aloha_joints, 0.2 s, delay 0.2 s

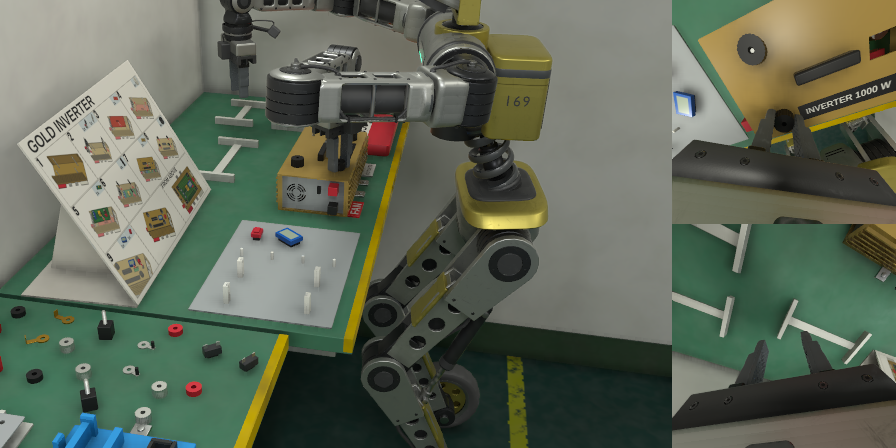R joints 95 45 -90 83 93 -94 10, 511 -252 137, 0 0 -100, -48 87 0, 47. L joints 94 24 -95 131 91 -85 -115, 263 46 91, 0 0 -100, -66 -75 0, 25. Torso joints 355. Base. Camera 226 1440 710, 2 -88 -48, -100 -4 3
[1.646, 0.420, -1.656, 2.293, 1.590, -1.486, -1.999, 0.23, 1.655, 0.780, -1.565, 1.456, 1.626, -1.639, 0.172, 0.42, 0.355, 0.000, 0.000, 0.000]

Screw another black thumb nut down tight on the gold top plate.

[1.636, 0.421, -1.645, 2.290, 1.586, -1.499, -2.875, 0.34, 1.654, 0.780, -1.566, 1.456, 1.626, -1.637, 0.172, 0.42, 0.355, 0.000, 0.000, 0.000]
